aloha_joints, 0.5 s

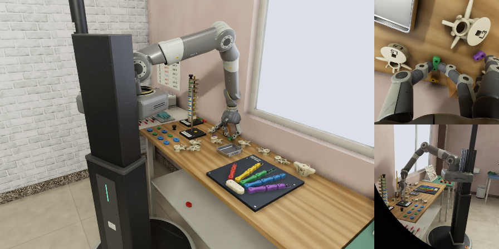R joints 42 68 28 91 -60 32 -76, 622 -211 30, 11 1 -99, 14 99 2, 9, tips 0 -20 176, 30 114 165, 0 12 179, -30 115 165. Torso joints 876. Base. Camera -665 -705 644, 78 50 -37, 54 -84 0
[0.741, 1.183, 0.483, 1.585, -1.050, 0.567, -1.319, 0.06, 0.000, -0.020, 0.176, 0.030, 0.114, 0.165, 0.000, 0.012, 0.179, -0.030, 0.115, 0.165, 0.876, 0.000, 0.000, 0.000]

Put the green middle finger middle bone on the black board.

[0.750, 1.167, 0.492, 1.595, -1.043, 0.580, -1.331, 0.00, 0.000, -0.017, 0.175, 0.030, 0.114, 0.166, 0.000, 0.007, 0.177, -0.030, 0.114, 0.166, 0.876, 0.000, 0.000, 0.000]
